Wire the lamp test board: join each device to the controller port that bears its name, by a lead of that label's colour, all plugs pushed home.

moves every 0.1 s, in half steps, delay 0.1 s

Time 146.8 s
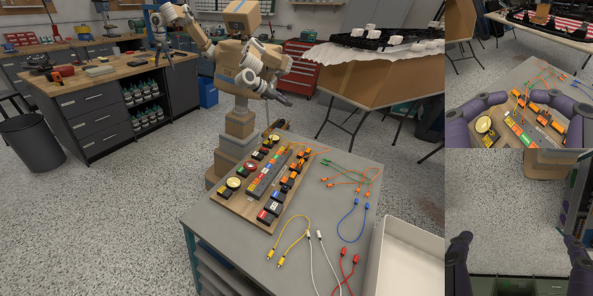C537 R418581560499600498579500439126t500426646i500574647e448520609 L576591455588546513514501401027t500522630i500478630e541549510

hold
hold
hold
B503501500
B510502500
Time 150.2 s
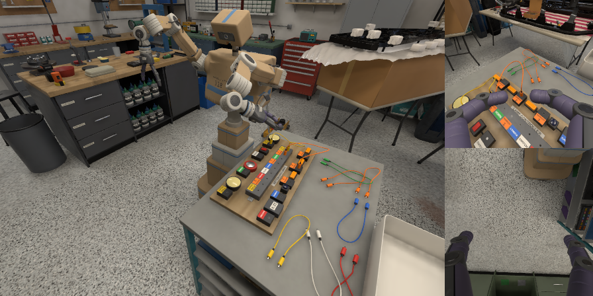C537 R403596532499600498579500439126t500426646i500574647e431533583 L561605427588546513514501401027t500522630i500478630e527563481

R504542504e499546492 L504542504e499548494
R502544502e499548492 L502542502e499548494
R502544502e499546492 L502542502e499548494
R502536504e505544489 L502534502e500544496
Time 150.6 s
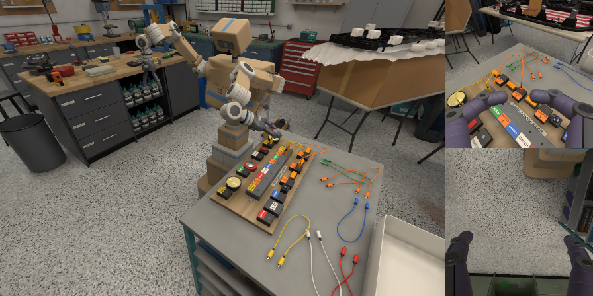C537 R403604532499600498579500439126t500426646i500574647e430540583 L561613427588547513514501401027t500522630i500478630e526570481

R502520504e511536487 L502520504e502534496
hold
hold
hold
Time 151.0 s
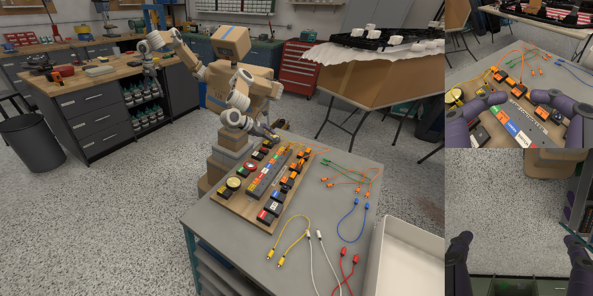C537 R403609532499600498579500439126t500426646i500574647e432547582 L561618427588547513514501401027t500522630i500478630e526576481

hold
hold
L532498495492500505500
L561498488483498510500
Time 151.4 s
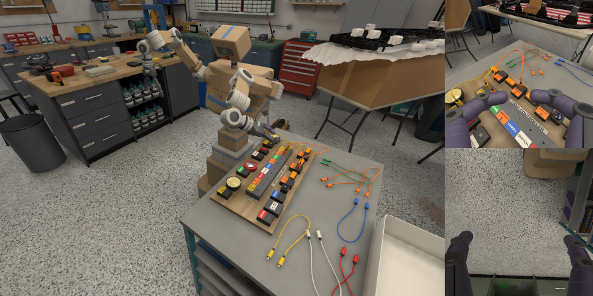C537 R403609532499600498579500439126t500426646i500574647e432546582 L561618427588547513514501401027t500522630i500478630e526576481

R504498504 L589496483474496517500
L604496479468496521500
L612496476462496524500
L616494476457494529500
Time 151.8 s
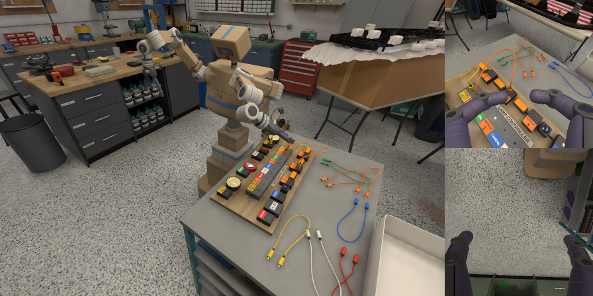C537 R403609532499600498579500439126t500426646i500574647e432546582 L580618422580559505518484403027t500522630i500478630e525575482

L616494476457490531500
L620494476455488535500
L618496476456486537500
L620494476456484541500
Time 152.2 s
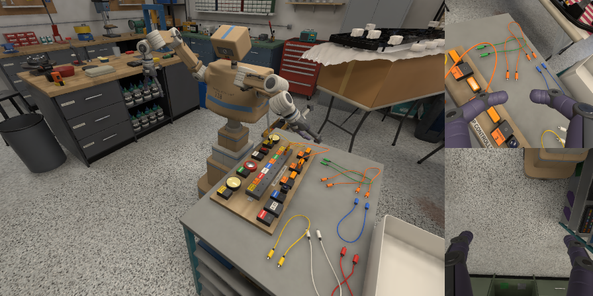C537 R403609532499600498579500439126t500426646i500574647e432546582 L600618417568573493529464411027t500522630i500478630e531571478

L620496476460482542500
L616498476462480544500
L618504476464480546500
L616512476467480548500
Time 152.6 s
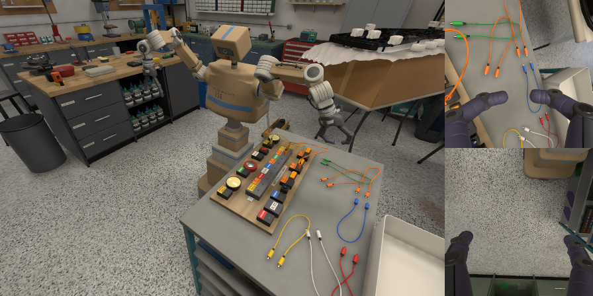C537 R403609532499600498579500439126t500426646i500574647e432547582 L624618411545586477553453429027t500522630i500478630e555559472

L608534479469478549500
L596554480473478549500
L579576484477480549500
L563592488481480546500
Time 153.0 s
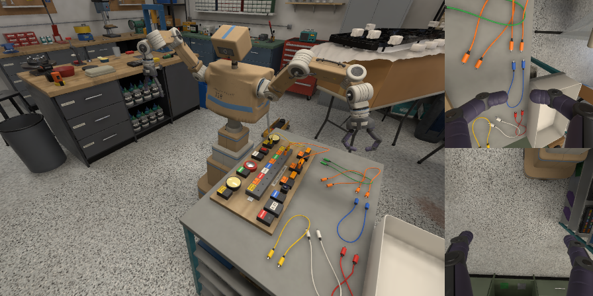C537 R404609532499600498579500439126t500426646i500574647e432547582 L646625406519591464577463448027t500522630i500478630e591556471

L547604491483480546500
L535608492484482544500e615602506
L530606495488484539500e599622506
L528602497493488533500e588638515
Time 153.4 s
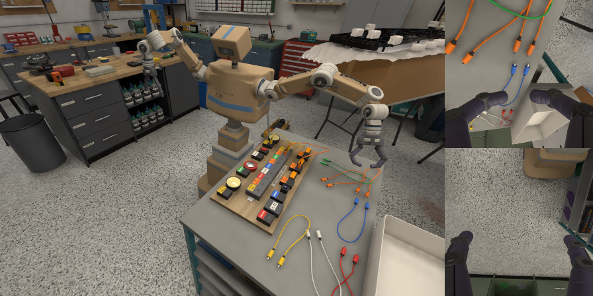C537 R403609532499600498579500439126t500426646i500574647e432547582 L656646403495589454592486463027t500522630i500478630e619571474

L522586500496492521500e562622516
L516564500e533592509
L508528501e513548505
Le504518504
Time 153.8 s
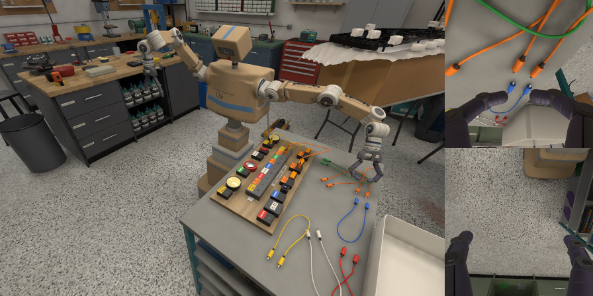C537 R404609532498600498579500439126t500426646i500574647e431547582 L660665402484586451595501469027t500522630i500478630e632595476

L500496504
hold
hold
hold
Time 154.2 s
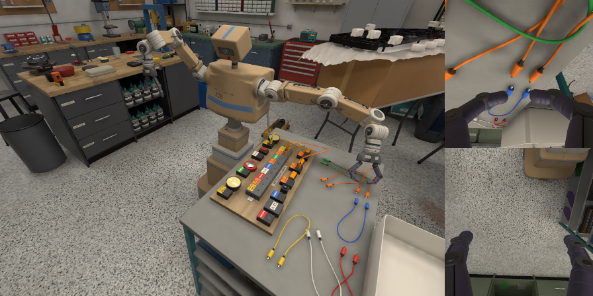C537 R403609532499600498579500439126t500426646i500574647e431547582 L661666402484586451595500469027t500522630i500478630e632597476

L496494502
L494494503
hold
hold
